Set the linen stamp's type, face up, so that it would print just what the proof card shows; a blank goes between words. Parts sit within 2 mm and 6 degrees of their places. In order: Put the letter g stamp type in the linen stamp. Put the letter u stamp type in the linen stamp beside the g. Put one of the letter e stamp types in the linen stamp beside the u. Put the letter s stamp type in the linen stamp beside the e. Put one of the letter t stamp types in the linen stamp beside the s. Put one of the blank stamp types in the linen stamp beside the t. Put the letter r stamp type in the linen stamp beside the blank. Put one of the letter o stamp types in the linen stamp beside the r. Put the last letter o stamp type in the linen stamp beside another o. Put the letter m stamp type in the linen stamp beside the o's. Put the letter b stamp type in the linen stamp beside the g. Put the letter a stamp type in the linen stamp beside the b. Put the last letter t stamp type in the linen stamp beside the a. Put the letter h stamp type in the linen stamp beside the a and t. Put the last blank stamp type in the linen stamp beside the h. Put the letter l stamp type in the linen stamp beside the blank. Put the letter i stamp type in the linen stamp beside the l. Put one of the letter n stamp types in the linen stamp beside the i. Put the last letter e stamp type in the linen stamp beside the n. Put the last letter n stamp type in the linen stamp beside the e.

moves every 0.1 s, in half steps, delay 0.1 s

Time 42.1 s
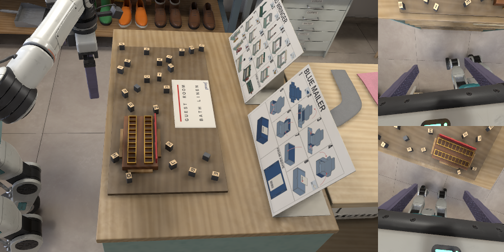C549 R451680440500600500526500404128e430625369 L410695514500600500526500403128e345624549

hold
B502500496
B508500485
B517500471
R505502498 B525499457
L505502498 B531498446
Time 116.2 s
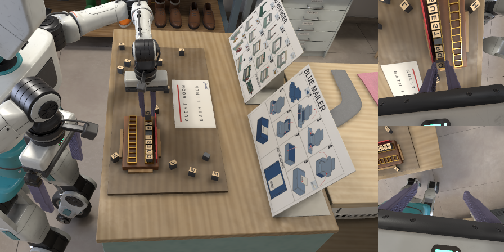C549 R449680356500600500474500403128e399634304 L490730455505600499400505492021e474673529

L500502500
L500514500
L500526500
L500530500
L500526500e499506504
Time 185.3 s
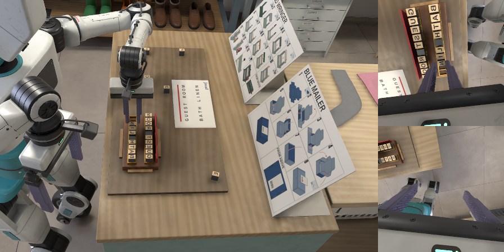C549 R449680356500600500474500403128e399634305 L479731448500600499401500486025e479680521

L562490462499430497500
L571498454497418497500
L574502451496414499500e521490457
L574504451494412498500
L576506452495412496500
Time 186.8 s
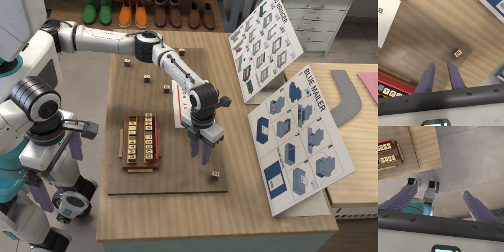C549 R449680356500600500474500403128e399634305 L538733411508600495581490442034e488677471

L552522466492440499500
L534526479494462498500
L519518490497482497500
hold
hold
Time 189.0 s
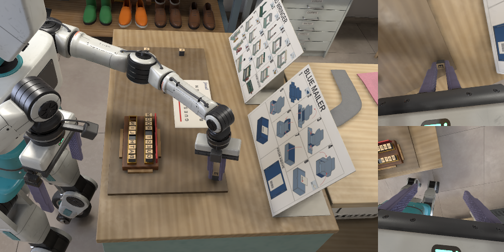C549 R449680356500600500474500403128e399634305 L548743405511599494597488479021e485680459

L498434499
L497434501500502500500
L491446507502512501500e502468518
L476460517504526500500
L459474529507548498500
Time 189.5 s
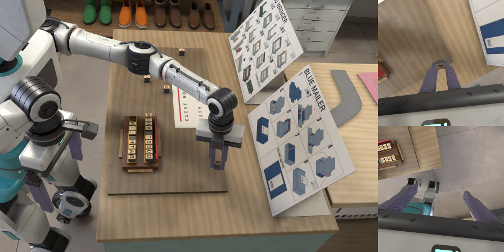C549 R449680356500600500475500403128e399634305 L546727407511599495594488469021e486672463

L444486540508564501500
L433492547510576502500e510506590
L427496551510584502500e507504588
L423498554512588502500e501504580
L423498554510588502500
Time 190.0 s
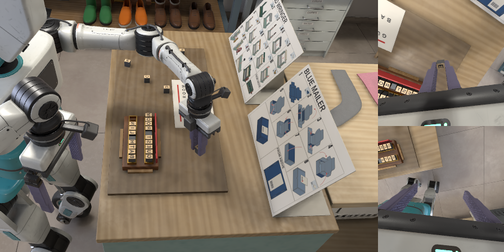C549 R450679356500600500474500403128e399634305 L528724419509599496550492414021e489674487

L422504553511588504500
L424500552511588504500
L423500554509588504500
L422500553507588505500e485500561
L423500554509590505500e481480559
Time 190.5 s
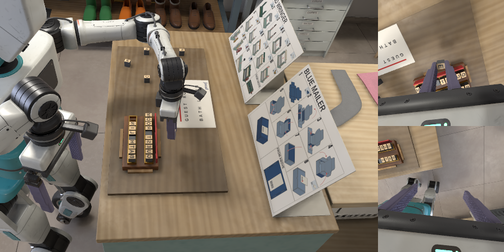C549 R449680356500600500474500403128e399634305 L507725434506600498470500405021e485676505

L424498552509590505500e480482557
L424500552506588507500e479498554
L424502552506588507500e479502550
L425508550506586507500
L430512548504582506500
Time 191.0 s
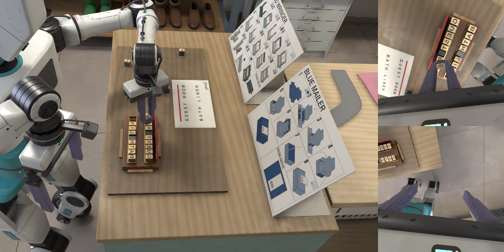C549 R449680356500600500474500403128e399634305 L486725448502600501409502458021e479674520

L444522539502564505500
L465528525502542505500
L483522511503520503500
L495510502502506501500
hold
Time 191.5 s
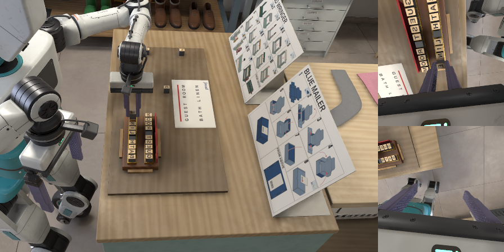C549 R449680356500600500474500403128e399634305 L477730454500600503400500492021e476678526

hold
L500514500
L500528500
L499530502
L500524500498500499500
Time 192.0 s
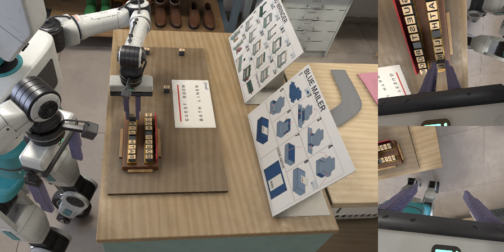C549 R449680356500600500474500403128e399634305 L477736454500600503400500492021e476680526

L500520500
L500518500
hold
hold
L500500500
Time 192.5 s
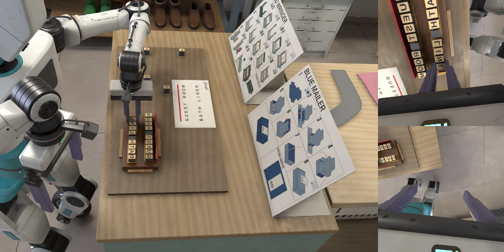C549 R449680356500600500474500403128e399634305 L477739454500600502400500492021e475681527

hold
L500500500500500500510
L500500500500500500504
hold
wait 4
L500476500
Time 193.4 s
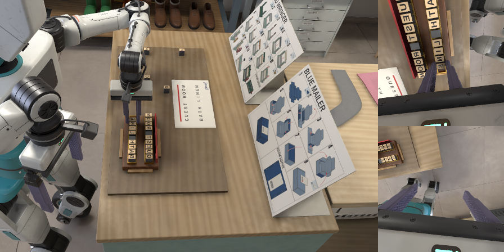C549 R449680356500600500474500403128e399634305 L477739454500600502400500492025e475682527

L501454503500500500507
L500456517500502500500
L499468536500504500500
L497480569500506500500
L493486596500510500500
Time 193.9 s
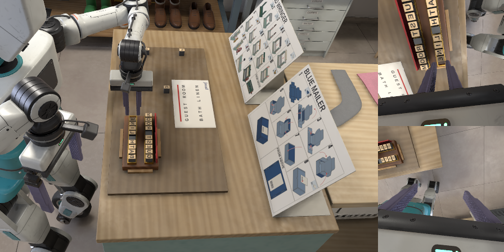C549 R449680356500600500474500403128e399634305 L477730460500600502400500495032e470678534

L490494610499512502500
L490498616499512502500
L487502617500512500500
L485504616500514500500
L483506616502514501500
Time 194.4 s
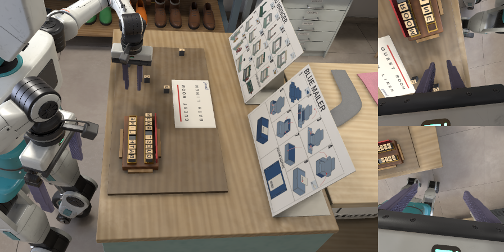C549 R449680356500600500474500403128e399634305 L474729490500600500400500506032e436676557

L481508615500512500500e368494531
L479512616500512500500e369500518
L477514615500512500500
L475518610502512501500
L476524602502512501500
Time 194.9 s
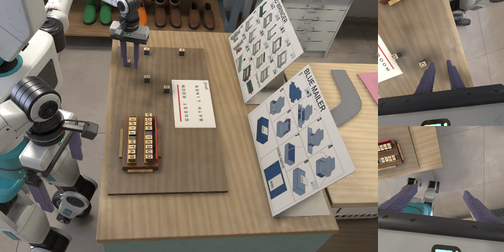C549 R449680356500600500474500403128e399634305 L468732522500600499401500517032e402675560

L481532576501510498500
L488534549501506498500
L493522523
L498508506
hold
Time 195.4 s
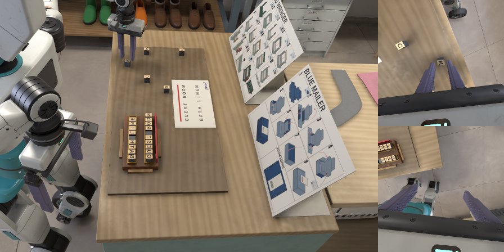C549 R449680356500600500474500403128e399634305 L464739536500600499403500523032e392674558

hold
L500520500502502501500e504508501
L500540500500504500486
L501530498
L500512500
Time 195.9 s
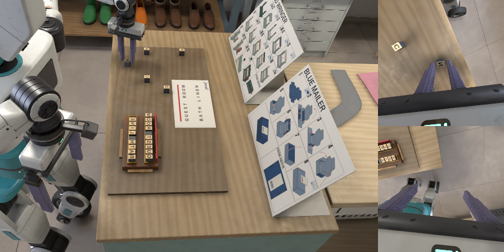C549 R449680356500600500474500403128e399634305 L464744536500600499403500525032e392674558

hold
hold
hold
L500476500500500500496
L500450500
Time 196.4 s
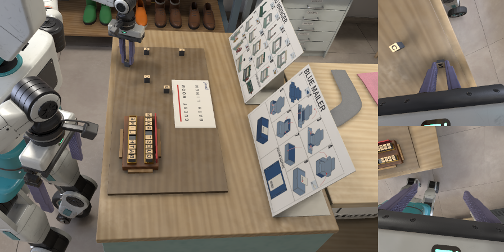C549 R449680356500600500474500403128e399634305 L464742536500600499403500525021e392674558

L501434498
L501432496
L504444484499498502500e524504505
L508460467499496502500e536508507
L517472438500492500500
